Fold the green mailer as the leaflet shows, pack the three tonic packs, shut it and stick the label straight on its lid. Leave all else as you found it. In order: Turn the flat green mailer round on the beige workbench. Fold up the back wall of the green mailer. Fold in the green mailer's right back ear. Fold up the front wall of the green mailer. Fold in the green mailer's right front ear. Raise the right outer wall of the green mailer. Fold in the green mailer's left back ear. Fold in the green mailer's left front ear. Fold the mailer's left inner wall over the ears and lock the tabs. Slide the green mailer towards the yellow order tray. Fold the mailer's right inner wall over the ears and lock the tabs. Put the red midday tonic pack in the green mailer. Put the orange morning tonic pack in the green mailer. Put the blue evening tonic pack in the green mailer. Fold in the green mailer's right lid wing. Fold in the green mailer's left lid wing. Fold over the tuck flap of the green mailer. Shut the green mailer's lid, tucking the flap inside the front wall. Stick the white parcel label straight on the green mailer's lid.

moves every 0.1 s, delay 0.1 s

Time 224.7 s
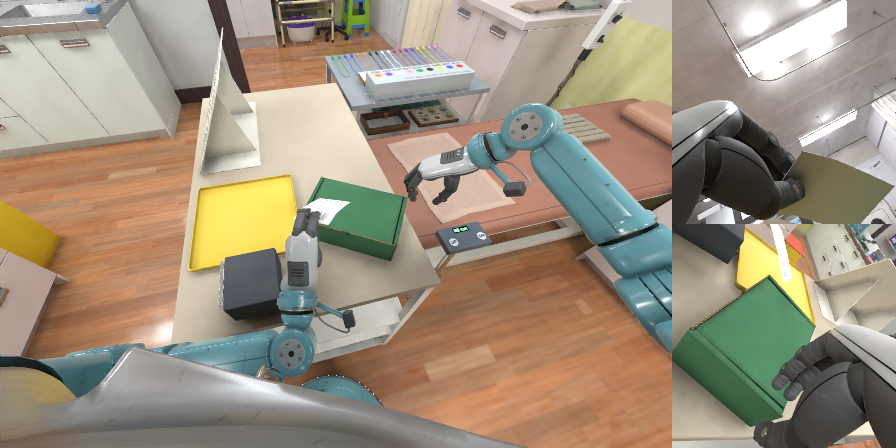C554 R550602347501600507405499532034t515523624i521571626m504571625e599567275 L493591324505521598509597479000t516461623i521450624m505450625e421606259 E512554

L546512519502499499500e551506513
L544512518e545502513
L528507512
hold
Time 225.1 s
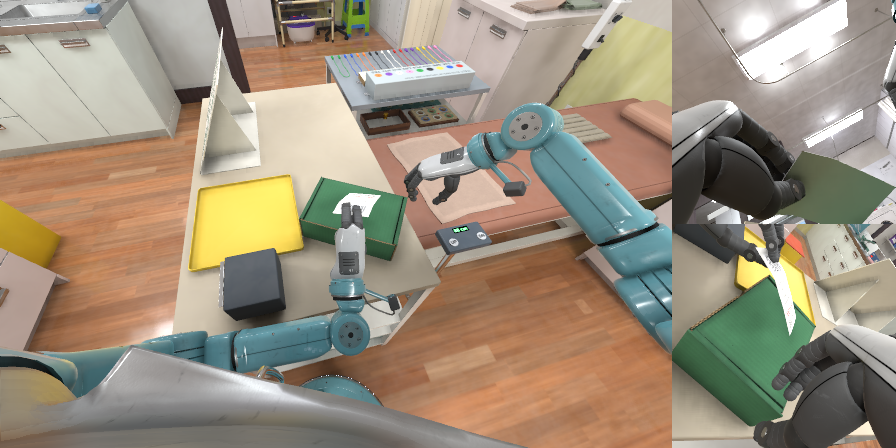C554 R550602347501600507405499532034t515523624i521571626m504571625e599567275 L510595332503519598510598481000t516461623i521450624m505450625e439607264 E512554

hold
hold
R487501505500502500500 L504506509502500505500
R473502510500505500500 L507512519504500510500
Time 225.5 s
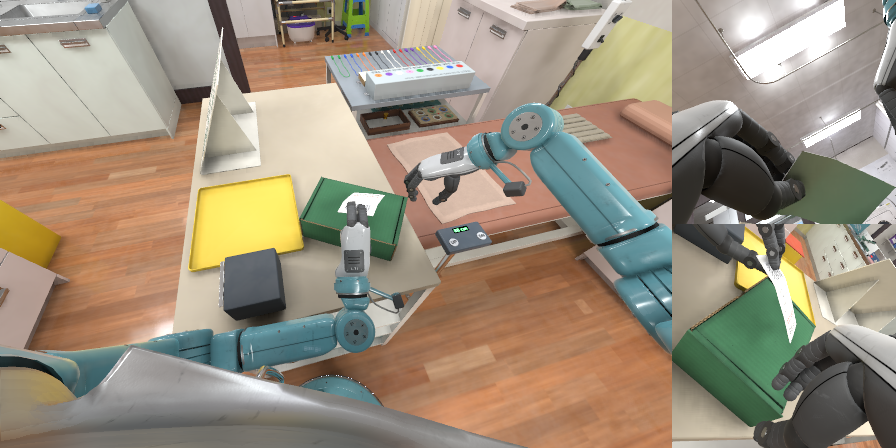C554 R548602347501600507405499533034t515523624i521571626m504571625e598567276 L511596333503518598507598482000t516461623i521450624m505450625e439607265 E512554

R466502513500506499500 L508514524504500513500
R469501513500505499500 L507514522504500513500
R481501508500503500500 L505508513
L502503505
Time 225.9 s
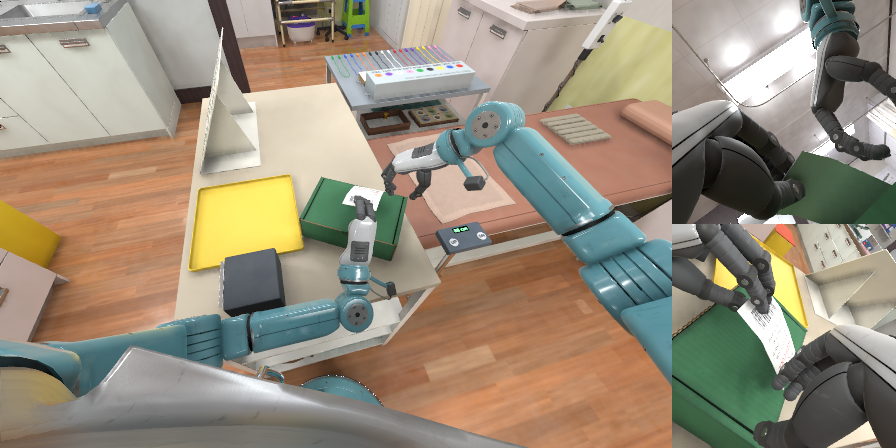C554 R536603352503600506408500539034t515523624i521571626m504571625e590567280 L514601341501513599492599487000t516461623i521450624m505450625e442605270 E512554

hold
L500500500500500501500
hold
hold
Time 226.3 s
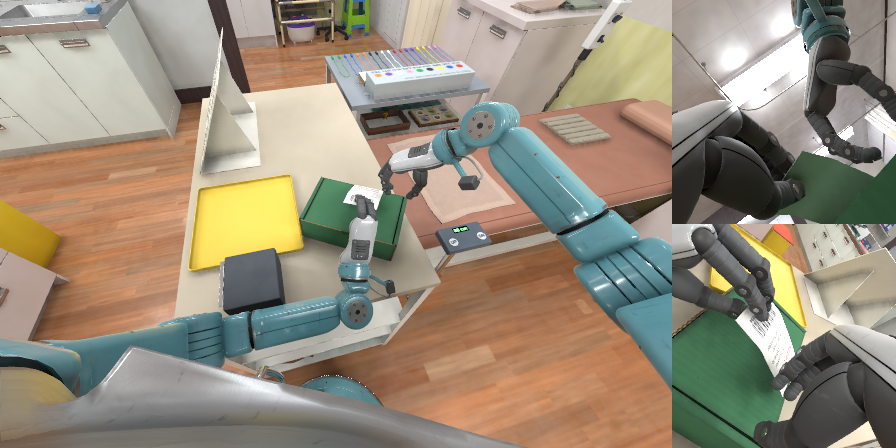C554 R536603352502600506408500539034t515523624i521571626m504571625e590567280 L514601342501513599491599487000t516461623i521450624m505450625e442605270 E512554

L500503499
L501506499500500501500
L501509499499500502500
L500511499497500502500
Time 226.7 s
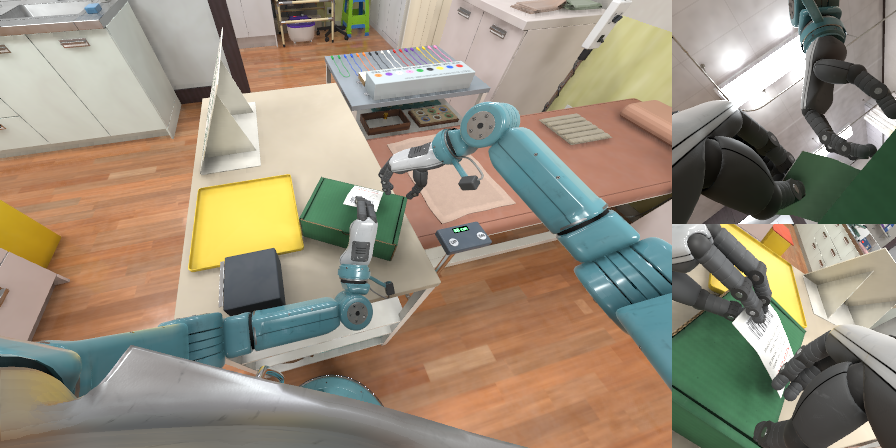C554 R536603352502600506408500539034t515523624i521571626m504571625e590567280 L514603341500513599490599487000t516461623i521450624m505450625e442605270 E512554

L500510499492500503500
R497500501 L500507500487499504500e494502495
R483503507 L500505500485500505500
R468506513501500500500 L500504499484500505500
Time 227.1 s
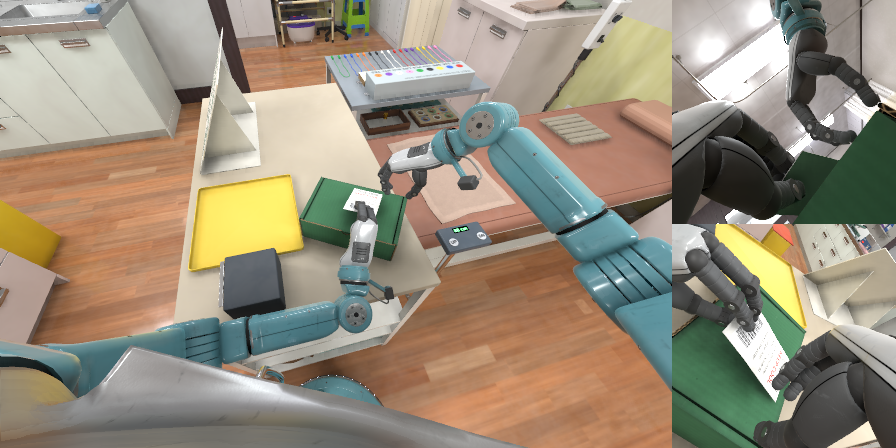C554 R533603353502600506408500539034t515523624i521571626m504571625e588567282 L514607341499529596484595471000t516461623i521450624m505450625e440606268 E512554

R463510514 L499503500484500505500
R469513511 L500502500486500505500
R480516507 L500502500491500503500
R489518504
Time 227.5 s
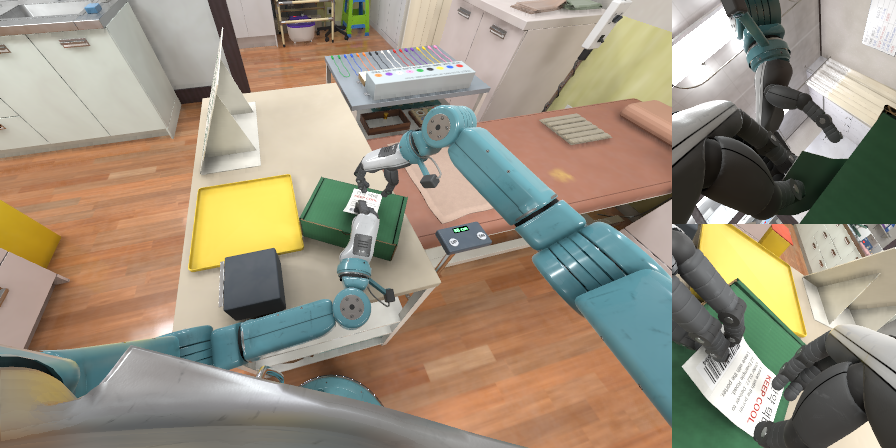C554 R521608358502600507408499539034t515523624i521571626m504571625e577567286 L514609341496547588479586454000t516461623i521450624m505450625e440607264 E512554

R496518502
R499514501
R500508500
R501508499
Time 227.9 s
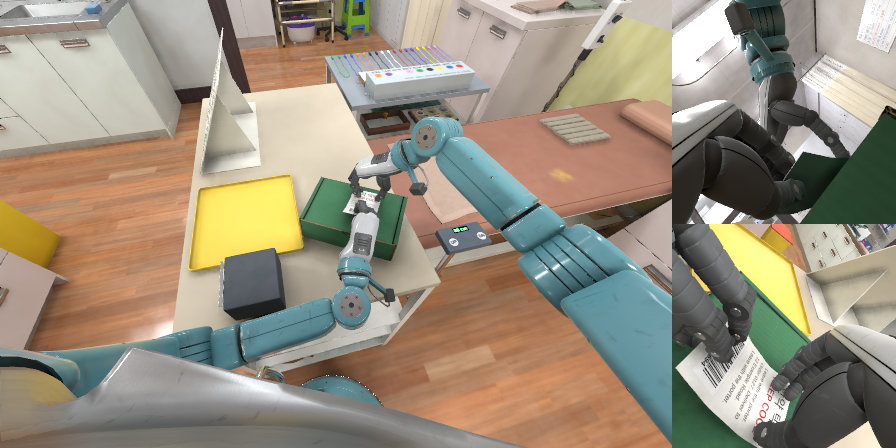C554 R519612359502600507408499539033t515522624i521570625m504571625e575569286 L513609341496547588479586453000t516461623i521450624m505450625e440607265 E512554

hold
Rt500501500
R500500501500500500500i500502500
hold
